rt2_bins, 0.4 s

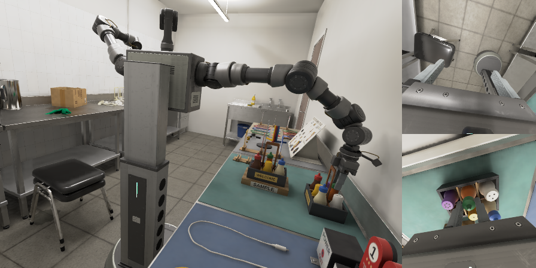R -27 -837 113, 0 7 -100, -100 2 0, 28. L 417 483 384, 0 0 -100, 0 -100 0, 110. Base. Camera -893 -536 462, 91 31 -27, 34 -93 10

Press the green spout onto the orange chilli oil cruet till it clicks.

0 127 125 135 126 126 127 255 127 124 131 129 128 128 0 128 128 128
